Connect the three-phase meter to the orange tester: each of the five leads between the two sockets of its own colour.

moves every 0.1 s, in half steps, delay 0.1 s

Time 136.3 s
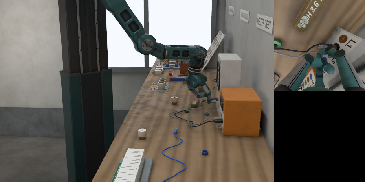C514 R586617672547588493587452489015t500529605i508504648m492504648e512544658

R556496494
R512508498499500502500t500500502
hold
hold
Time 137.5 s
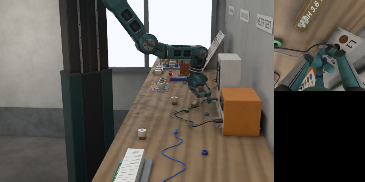C514 R586617672545589493588454489014t500529607i508504647m492504647e513543658

R503500499
Ri492495495m508495495
Ri510506499m490506499
hold
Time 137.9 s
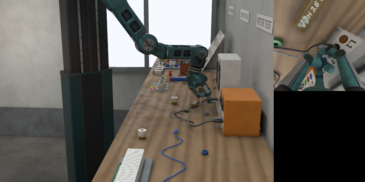C514 R586617672545589493588454489015t500529607i508505648m492505648e512544658

Rt500500498i510506498m490506498
Ri511506502m489506502
Ri505503505m495503505
Ri499500504m501500504
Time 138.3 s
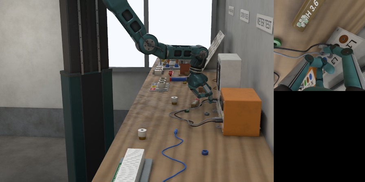C514 R586617672546589493588454489032t500529605i519511646m481511646e513544658

Rt500500501i493496503m503499504
Ri491495502m502499502
R502500501i498499503m501499501
Ri503502501
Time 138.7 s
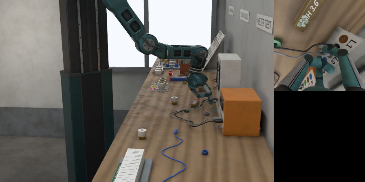C514 R586617672546589493588454489029t500529606i514508651m480511652e512544658

hold
Ri503502500
Ri504503500
R503496499501500496500i505503501
